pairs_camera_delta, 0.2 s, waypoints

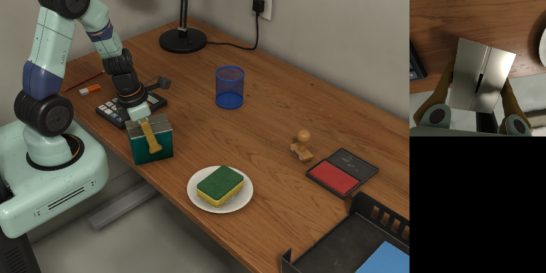R -135 -2 1160, 23 71 67, 33 59 -74, 76. Camera 783, -1 -78 -63

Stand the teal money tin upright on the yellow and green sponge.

position x=+2 y=-7 z=-8 rotation rx=+0.2 ry=-0.1 rz=-0.3 grip=-16
